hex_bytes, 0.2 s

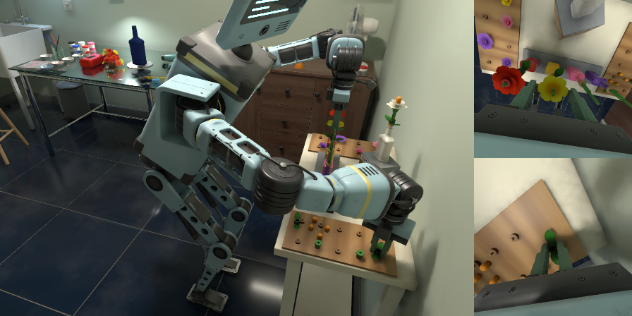R 390 676 585, 0 100 -1, 78 0 -63, 17. L 335 477 955, 0 100 0, -32 0 -95, 65. Base. Camera 1479, 0 55 84, 100 -1 0

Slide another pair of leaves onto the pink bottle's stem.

8087F873C8017FD81BE3D80C7FB73D8008008008DC800800800
